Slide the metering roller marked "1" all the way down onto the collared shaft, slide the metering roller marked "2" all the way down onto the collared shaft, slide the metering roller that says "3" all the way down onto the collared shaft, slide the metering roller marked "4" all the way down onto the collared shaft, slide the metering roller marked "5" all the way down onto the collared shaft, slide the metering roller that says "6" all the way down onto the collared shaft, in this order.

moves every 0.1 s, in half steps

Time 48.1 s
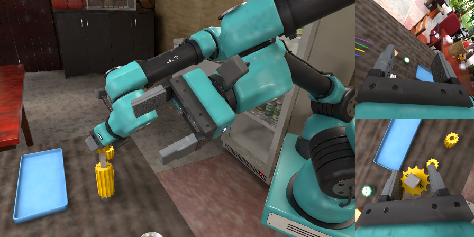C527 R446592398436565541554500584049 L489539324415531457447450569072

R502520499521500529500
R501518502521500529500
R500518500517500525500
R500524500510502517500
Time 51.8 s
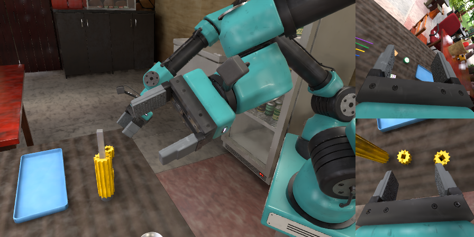C527 R453607440440572465455506589072 L489539323415531457447450569072

R445538554515476482500
R443550550520478482500
R447554544521482484500
R457550526518488487500
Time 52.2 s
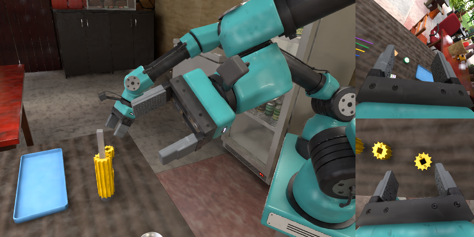C527 R441617451457584467441502581072 L489539324415531457447450569072

R474536510511492491500
R488520500505496497500
R497506499
R499500498
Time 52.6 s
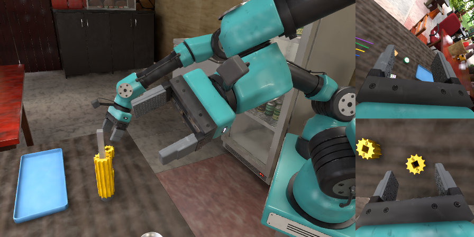C527 R438622453462587470438500578072 L489539323415531457447450569072

R500500500500500500500
hold
R499504498
R494520494
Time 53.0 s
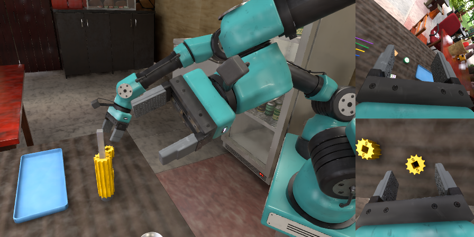C527 R437623452462587470438500578072 L489539323415531457447450569072

R491536492
R488550491
R487556489
R487550489
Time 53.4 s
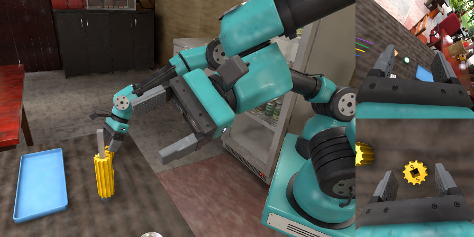C527 R435634450462587470438500578072 L489539323415531457447450569072

R491538492500500500490
R493530495
R495522496
R496510498
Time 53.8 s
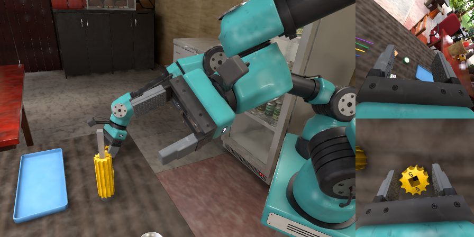C527 R433639449462587470438500578062 L489539323415531457447450569072

R499504498
hold
R500500500500500500478
hold
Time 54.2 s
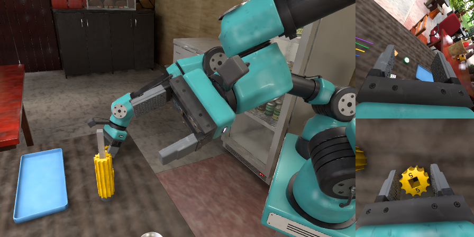C527 R433640449462587470438500578057 L489539323415531457447450569072

hold
hold
hold
hold
R501478497
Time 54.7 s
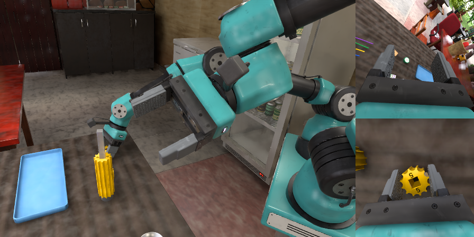C527 R433640449462587470438500578048 L489539323415531457447450569072

R502450492500498500500
R505426481500488500500
R507416471500478500500
R509408463500472500500
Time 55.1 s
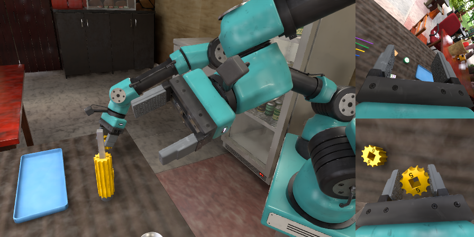C527 R434625445464587467431500573048 L489539323415531457447450569072

R513410458499470498500
R515408457499470498500
R515410457500472500500
R516410459500472500500
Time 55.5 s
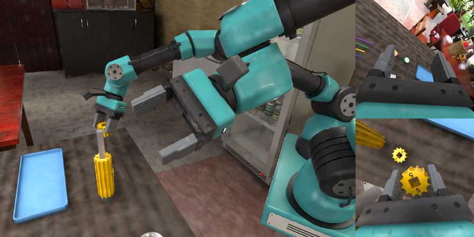C527 R437605435473587460417500556048 L489539323415531457447450569072

R517410456499472498500
R519412452500472500500
R520416450500470500500
R521420444499468498500
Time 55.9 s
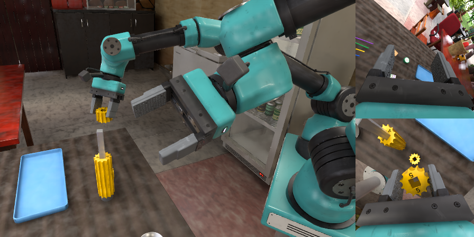C527 R442586425482588455407500536048 L489539323415531457447450569072

R524428436499468498500
R526444428500468500500
R523464427500468500500
R518480439499476498500
